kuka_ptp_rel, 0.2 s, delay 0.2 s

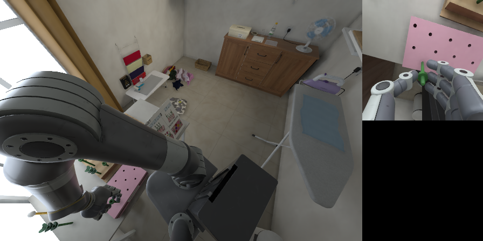R joints -49 25 13 128 -20 34 125, 254 357 950, -1 -2 -100, 47 -88 1, 20, tips 0 -22 176, 30 17 177, 0 21 178, -30 17 177. Torso joints 838. Base. Camera -9 107 1696, 41 -40 -82, -70 -71 0

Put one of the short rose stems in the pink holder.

PTP_REL {A1 -0.51, A2 1.33, A3 -0.56, A4 -0.10, A5 -0.17, A6 -1.41, A7 0.85}
GRIP(5.1)
